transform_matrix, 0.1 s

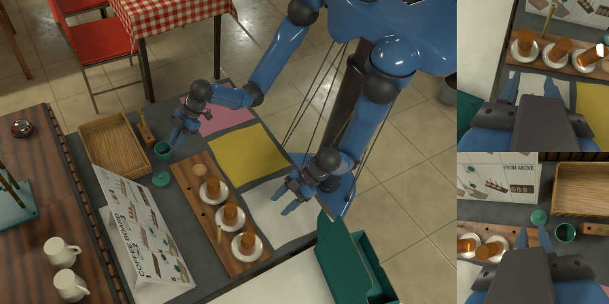R 677 -62 979, 57 16 -81, 27 -96 0, 24. L 460 305 952, 67 0 -74, 0 -100 0, 51. Base. Camera 949 785 2130, -30 -51 -81, -88 47 3
right matrix: 0.778 0.275 0.566 0.677 0.220 -0.962 0.164 -0.062 0.589 -0.003 -0.808 0.979; gripper: 0.024
left matrix: 0.741 0.004 0.671 0.460 0.004 -1.000 0.001 0.305 0.671 0.002 -0.741 0.952; gripper: 0.051
base: 0.000 0.000 0.000

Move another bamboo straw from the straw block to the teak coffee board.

right matrix: 0.788 0.224 0.573 0.681 0.179 -0.975 0.134 -0.110 0.589 -0.003 -0.808 0.980
left matrix: 0.742 0.003 0.670 0.460 0.004 -1.000 0.000 0.305 0.670 0.002 -0.742 0.952
